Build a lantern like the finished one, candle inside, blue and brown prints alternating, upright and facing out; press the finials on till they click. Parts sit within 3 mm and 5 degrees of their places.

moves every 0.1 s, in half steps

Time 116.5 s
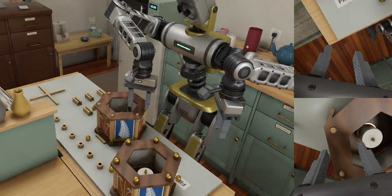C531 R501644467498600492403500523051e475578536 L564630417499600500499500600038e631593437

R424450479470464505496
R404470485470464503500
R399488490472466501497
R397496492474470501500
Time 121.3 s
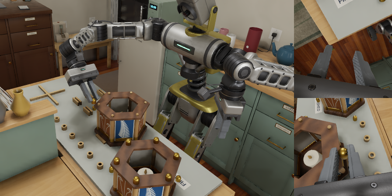C531 R463639467549565442424499435017e450610569 L564630417500600500499500600038e631593437

R519522530
R509526511
hold
hold
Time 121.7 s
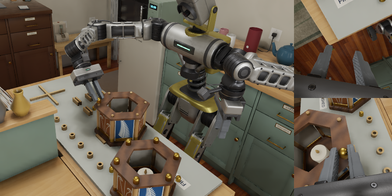C531 R466643471550564442424500435017e449611574 L564630417500600500499500600038e631593437

hold
R498504498
R498508498
R500514498
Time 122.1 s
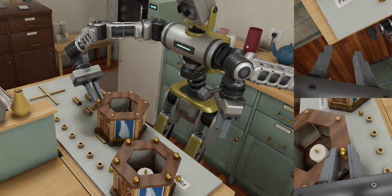C531 R465644470550564442424500435017e449612573 L564630417500600500499500600038e631593437

R500516500
R500512500
hold
hold
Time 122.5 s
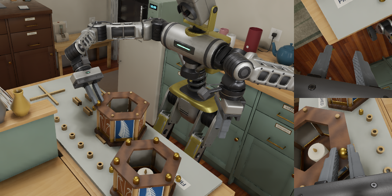C531 R465646470550564442424500435017e449613573 L564630417500600500499500600038e631593437

hold
hold
R500502500500500500517
hold
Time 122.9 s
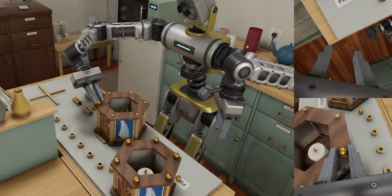C531 R465646470550564442424500435033e449613574 L564630417500600500499500600038e631593437

hold
hold
R500498500
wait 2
R488494517506520503500
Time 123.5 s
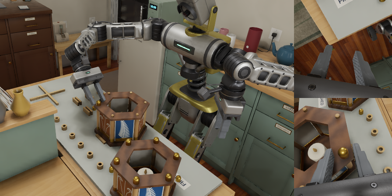C531 R465646470550564442424500435034e449613574 L564630417500600500499500600038e631593437

R475488537513540509500
R467484557517554510500
R466490568521562510500
R469510577525566508500
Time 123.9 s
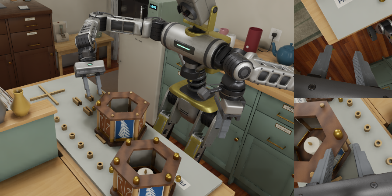C531 R459643481522574437406500466034e448603588 L564630417500600500499500600038e631593437

R478532579526568503500e509454553
R485546568526568499500
R489550553526568497500
R491558547528568495500
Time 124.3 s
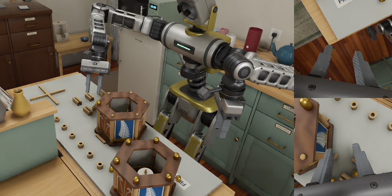C531 R455652496493585449401500515034e450596595 L564630417500600500499500600038e631593437

R495564549527568491500
R499568550525568488500
R501570550523566488500
R502562544519558488500e497508474
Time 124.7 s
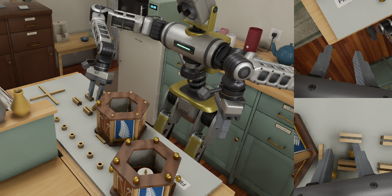C531 R455666506480594472420500559034e449598589 L564630417500600500499500600038e631593437

R502550536513548489500
R502526520507528491500
hold
hold
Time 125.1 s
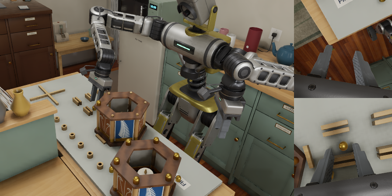C531 R455673511480597483435500576034e449599587 L564630417500600500499500600038e631593437

hold
R496518496
R491534495
R491536495
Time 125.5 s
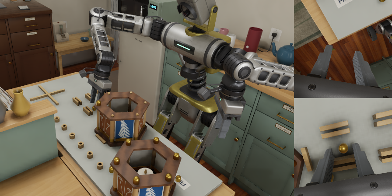C531 R454676510481597483435500576034e448601586 L564630417500600500499500600038e631593438

R495526494
R498516498
hold
hold
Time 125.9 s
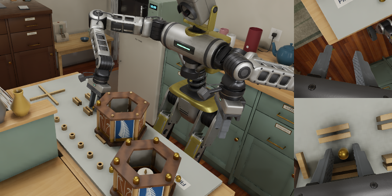C531 R453680510480597483435500576034e448603585 L564630417500600500499500600038e631593437

R500498500500500500474
hold
R500500500
hold
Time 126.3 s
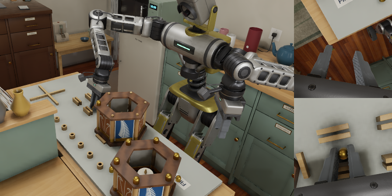C531 R453680510480597483435500576017e448603585 L564630417500600500499500600038e631593437

hold
hold
hold
hold
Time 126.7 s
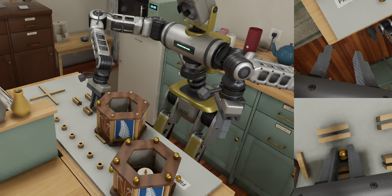C531 R453680510480597483435500576017e448603585 L564630417500600500499500600038e631593437

R500496500
R500478500
R500456500
R502430500
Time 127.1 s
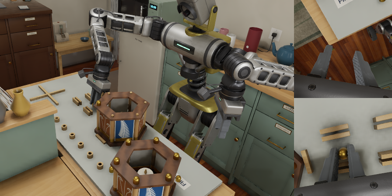C531 R453674510480597483435500576017e448601586 L564630417500600500499500600038e631593437

R504410496e505458512
R511402487e508452497
R522404476500500500500e508452483
R536416462
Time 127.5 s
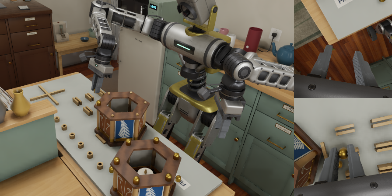C531 R457653506480597483435500576017e450591586 L564630417500600500499500600038e631593437

R549428449
R558440440
R560452438
R548484453
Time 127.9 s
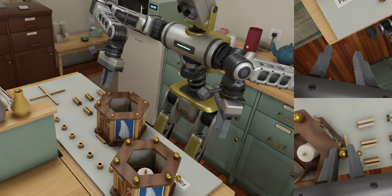C531 R469641494480597483435500576017e453584572 L564630417500600500499500600038e631593437

R529512471
R513518487
hold
hold
hold
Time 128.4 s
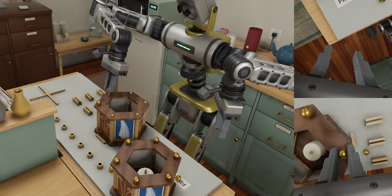C531 R472644492480597483435500576017e454584567 L564630417500600500499500600038e631593437

R498504500
R498508502
R498514502
R500516500
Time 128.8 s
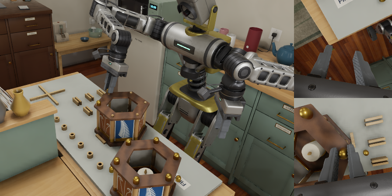C531 R471646492480597483435500576017e454585567 L564630417500600500499500600038e631593437

hold
R500504500
hold
hold
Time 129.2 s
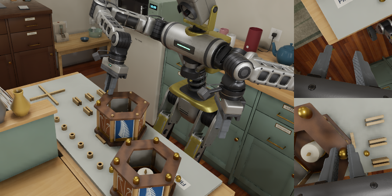C531 R471647492480597483435500576017e454586567 L564630417500600500499500600038e631593437

hold
hold
hold
hold
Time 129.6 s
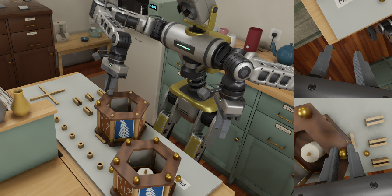C531 R471647492480597483435500576017e454586567 L564630417500600500499500600038e631593437

R500502500500500500517
hold
hold
hold
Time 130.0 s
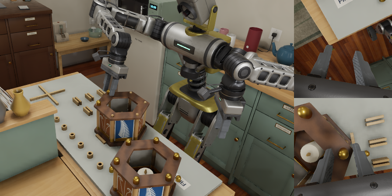C531 R471647492480597483435500576034e454586567 L564630417500600500499500600038e631593437

hold
hold
hold
hold
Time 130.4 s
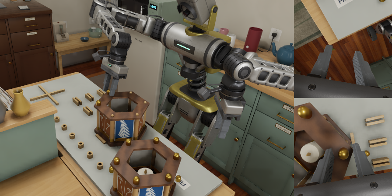C531 R471647492480597483435500576034e454586567 L564630417500600500499500600038e631593437

hold
R512474515498504502500e505478512
R519452534495508507500
R516468561493510509500
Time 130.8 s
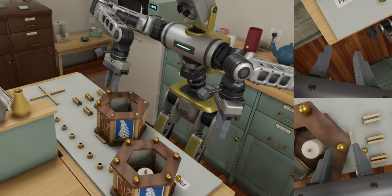C531 R473642495478596482437500578034e454582570 L564630417500600500499500600038e631593437

R504506578495510509500
R495552571495510509500
R495584551495510509500
R499604532495512509500
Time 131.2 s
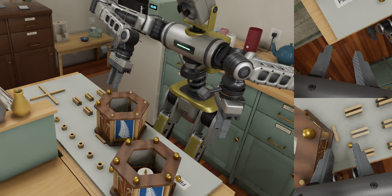C531 R473651509470593479443500582034e452585580 L564630417500600500499500600038e631593437

R502606518495510507500e490544481
R505596512497508506500
R505576508497506506500
R503544506
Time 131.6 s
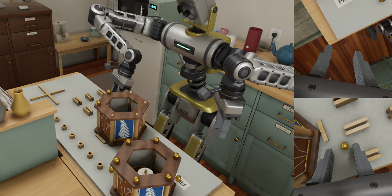C531 R474671512464591478448500586034e450595575 L564630417500600500499500600038e631593437

hold
hold
hold
R491516495
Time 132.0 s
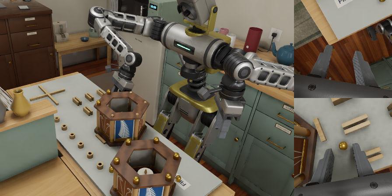C531 R474673512464591478448500586034e450596575 L564630417500600500499500600038e631593438

R485532491
R487534493
R489524495
R494512497
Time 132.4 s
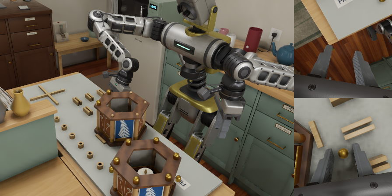C531 R471679511464591478448500586034e449600574 L564630417500600500499500600038e631593437

hold
hold
R500500500500502500474
hold
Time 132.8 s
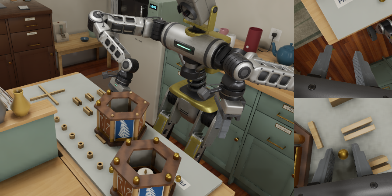C531 R471679511463591479449500586018e449601574 L564630417500600500499500600038e631593437

R500500500500500500500
hold
hold
hold
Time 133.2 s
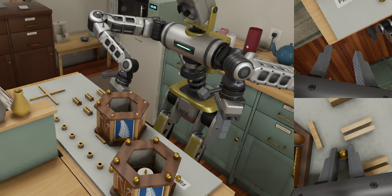C531 R471679511463591478449500586017e449601574 L564630417500600500499500600038e631593437

hold
hold
R500480500
R500454500e503468510
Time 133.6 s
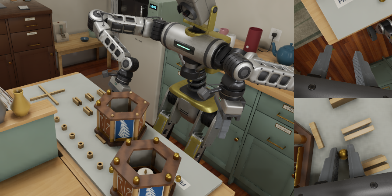C531 R471676511464591478449500586017e449600574 L564630417500600500499500600038e631593437

R500426500e506450516
R502406498e508444519
R511398493e511444513
R523398486e516444496
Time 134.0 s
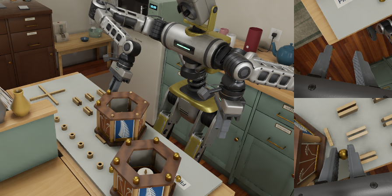C531 R473657510464591478449500586017e451589578 L564630417500600500499500600038e631593437

R541410470e521446468
R560426458e528450439
R575444448e534458420
R577460446e540466414
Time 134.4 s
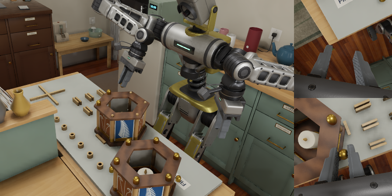C531 R486642501463591479449500586017e457578567 L564630417500600500499500600038e631593437

R560492458
R539518472
R517520486
hold
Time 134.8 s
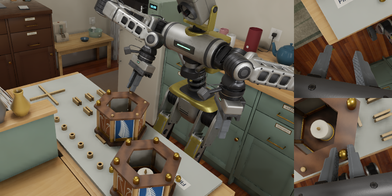C531 R493644496463591479449500586017e462577555 L564630417500600500499500600038e631593437

hold
R500500502
hold
R500504500
R498508502
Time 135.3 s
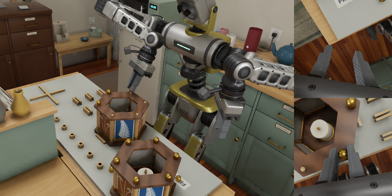C531 R493644496463591478449500586017e462577555 L564630417500600500499500600038e631593437

R498514502
R498516500
R500510500
hold
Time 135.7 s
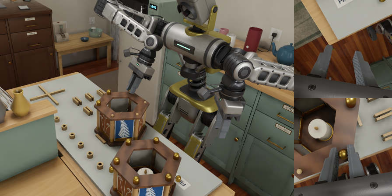C531 R493646496463591478449500586017e461578555 L564630417500600500499500600038e631593437

R500502500
hold
R500502500500500500517
hold
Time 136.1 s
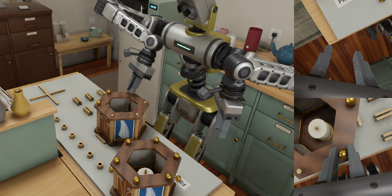C531 R493647496463590478449500586031e461578555 L564630417500600500499500600038e631593437

hold
hold
hold
hold
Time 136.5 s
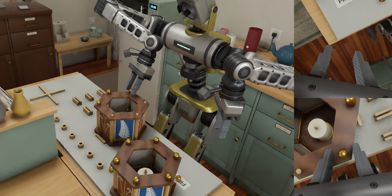C531 R493647496463590478449500586034e461578554 L564630417500600500499500600038e631593437

hold
R496472502502500496500 L486526499499488508500
R489446509505500491500 L470554501498474518500
R471440531507500487500 L458578502497464526500
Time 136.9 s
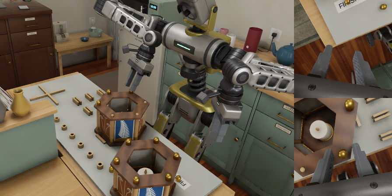C531 R492641497466592480449500586034e460577558 L561636417494600499490500599038e632595438

R453452555509500485500 L452588501495460531497
R441470572509500487500 L450592499491458531500
R437486578507500487500 L449592497487456531500e512536503
R436492581507500489500e483524612 L449592495485456532500e504530502
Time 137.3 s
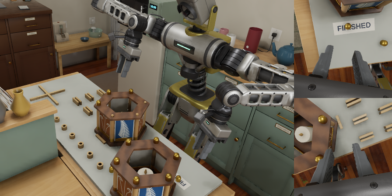C531 R481634511476596485449501586034e454579579 L551655416474596488460501592035e636603439

R436494581507500489500e493524609 L451588495485456530500e493520493
R436494581509500489500 L459576496484462526500
R436496581509500489500 L468560499486472521500
R436496581507500489500 L480534500491484513500
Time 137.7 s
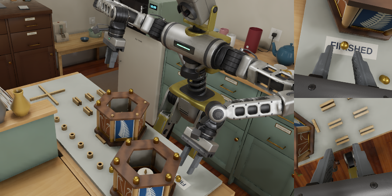C531 R467633528484598490449500586034e453586601 L542671415463588469437500577035e633606437

R436494581507500489500
R436494581507500489500
R435494579509500489500
R435494579509500489500
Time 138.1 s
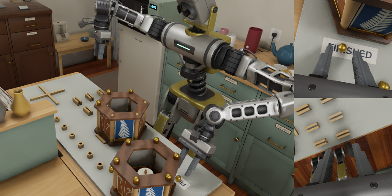C531 R453631545492600495449500586034e457593618 L541673415462586467435500576035e632606436

R437494578507500489500
R445494570505500491500
R457496554505500493500
R477498528
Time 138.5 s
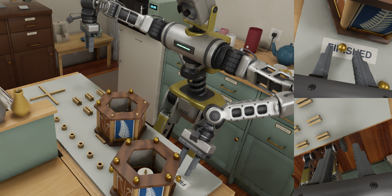C531 R441630560499600499449501586034e461598626 L541673415462586467435500576035e632606436

R491498509
R498500500502502500500
hold
R500500500500500500500
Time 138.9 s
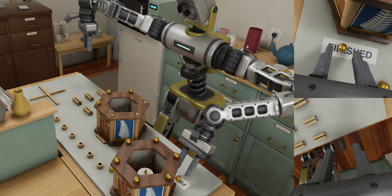C531 R440630561500600500449500586034e461598626 L541673415462586467435500576035e632606436

hold
hold
L493516493
L487532487
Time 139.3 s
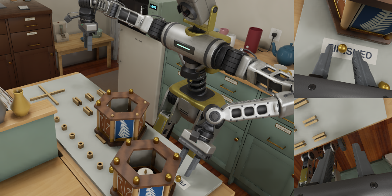C531 R440630561500600500449500586034e461598626 L541674415462586467435500576035e631606436

L487534487
L489524491
L494514497
hold
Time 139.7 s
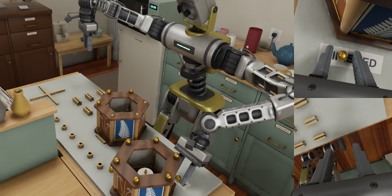C531 R440630561500600500449500586034e461598626 L538679413462586467435500576035e627606434

hold
L502500500500500500473
hold
hold
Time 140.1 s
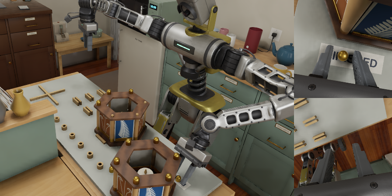C531 R440630561500600500449500586034e461598626 L539679413462586467435500576035e627606434

hold
hold
hold
hold
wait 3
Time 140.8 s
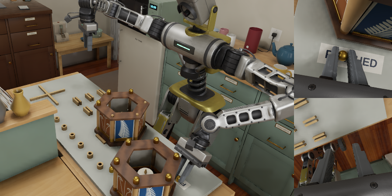C531 R440630561500600500449500586034e461598626 L539679413462586467435500576016e627606434

L500478500
L496456504
L482442522
L466438542
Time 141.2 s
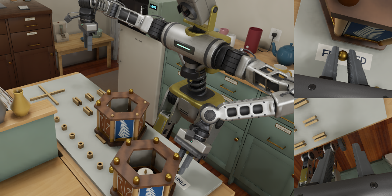C531 R440630561500600500449500586034e461598626 L536670416462586467435500576016e628605434

L451440557
L444448566
L441452570
L441452572
